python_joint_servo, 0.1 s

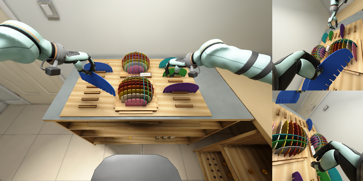R joints 72 74 -59 113 94 -56 33, 519 -171 1025, 9 9 -99, 74 66 12, 11, tips 12 28 104, 17 51 105, 3 51 105. L joints 116 92 -100 129 101 -46 43, 451 191 1096, 8 -8 -99, -80 58 -11, 0, tips 15 -37 101, 19 -46 104, 5 -45 101. Torso joints 251. Base. Head 0 45. Camera 135 0 1371, 62 0 -78, 0 -100 0
right.servo_j([1.265, 1.292, -1.036, 1.973, 1.645, -0.973, 0.582])
right.gripper.move(0.011)
right.move_thumb(0.012, 0.028, 0.104)
right.move_index(0.017, 0.051, 0.105)
right.move_middle(0.003, 0.051, 0.105)
left.servo_j([2.030, 1.599, -1.750, 2.245, 1.760, -0.797, 0.746])
left.gripper.move(0.000)
left.move_thumb(0.015, -0.037, 0.101)
left.move_index(0.019, -0.046, 0.104)
left.move_middle(0.005, -0.045, 0.101)
torso.move(0.251)
base.move(0.000, 0.000, 0.000)
head.move(0.001, 0.777)

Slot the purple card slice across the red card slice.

right.servo_j([1.248, 1.360, -1.056, 2.050, 1.440, -1.031, 0.960])
right.gripper.move(0.010)
right.move_thumb(0.012, 0.028, 0.103)
left.servo_j([1.958, 1.462, -1.682, 2.110, 2.018, -0.727, 0.331])
left.move_thumb(0.016, -0.050, 0.094)
left.move_index(0.018, -0.038, 0.100)
left.move_middle(0.004, -0.039, 0.097)
head.move(-0.001, 0.776)
